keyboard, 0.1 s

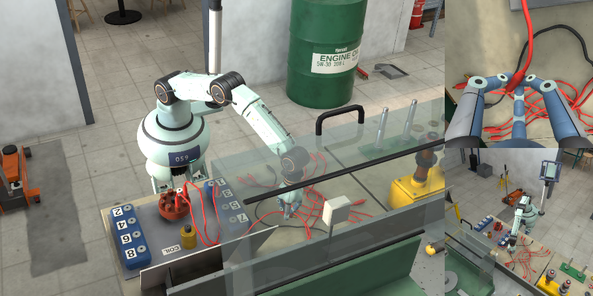R 204 1208 1190, -4 100 1, 24 0 97, 6, tips 0 -20 145, 5 4 144, -6 4 145. Base. Camera 1280, -2 60 80, 100 3 0

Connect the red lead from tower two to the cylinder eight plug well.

> a3 r15 s1 e1 j1 z15
